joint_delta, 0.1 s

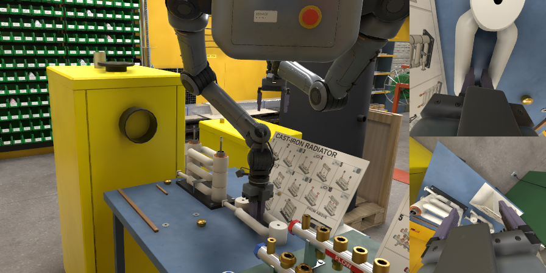R joints 30 -12 -28 79 11 -112 19, 535 6 347, 0 0 -100, 0 -100 0, 94. L joints 48 7 -125 83 -44 -36 22, 199 35 31, 0 0 -100, -61 79 0, 18. Torso joints 680. Base. Camera -940 15 608, 95 17 -26, 18 -98 3

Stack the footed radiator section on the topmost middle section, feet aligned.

R501499500498500501500500 L513511512535474488519506 B500500500
